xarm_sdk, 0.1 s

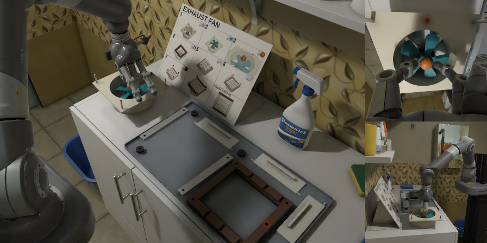R 594 290 84, -2 -9 -100, -23 -97 9, 39, tips 0 -32 175, 30 120 161, 0 30 178, -30 123 158. Camera 26 -464 809, 53 47 -71, 65 -76 -2
arm.set_servo_cartesian([594.3, 290.2, 84.1, 174.6, 0.1, -13.6])
arm.set_gripper_position(216)
arm.move_thumb(0.0, -32.1, 175.4)
arm.move_index(30.3, 119.8, 161.2)
arm.move_middle(0.0, 29.8, 177.9)
arm.move_ring(-30.3, 123.1, 158.1)

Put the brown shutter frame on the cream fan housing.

arm.set_servo_cartesian([594.4, 290.1, 84.2, 174.6, 0.1, -13.6])
arm.set_gripper_position(217)
arm.move_thumb(0.0, -32.0, 175.5)
arm.move_index(30.3, 124.8, 157.2)
arm.move_middle(0.0, 30.5, 178.1)
arm.move_ring(-30.3, 124.1, 157.1)
